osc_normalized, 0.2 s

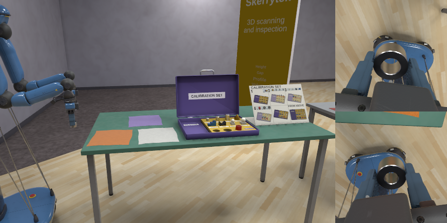R 451 -216 136, 0 0 -100, 0 -100 0, 44. L 451 181 137, 0 0 -100, -1 -100 0, 51. Base. Camera 521 -1660 594, 33 90 -29, 94 -35 -1

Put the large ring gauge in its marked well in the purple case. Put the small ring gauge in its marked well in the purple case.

[0.000, 0.000, 0.000, 0.000, 0.000, 0.000, 0.29, 0.000, 0.000, 0.000, 0.000, 0.000, 0.000, 0.12, 0.005, -0.257, 0.097]
